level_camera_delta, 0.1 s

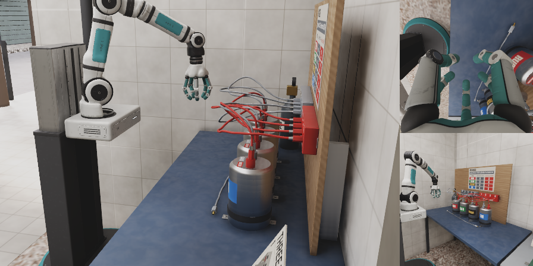R -8 361 1742, 5 100 -2, 53 -4 -85, 54, tips 0 -35 147, 33 -11 146, 20 28 146, -21 28 147, -33 -11 146. Base. Camera 635, 0 29 96, 100 0 0

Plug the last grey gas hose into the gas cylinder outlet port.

R502501501500500500499t500499500i500500500m500500500r500500500l500500500 B524540500
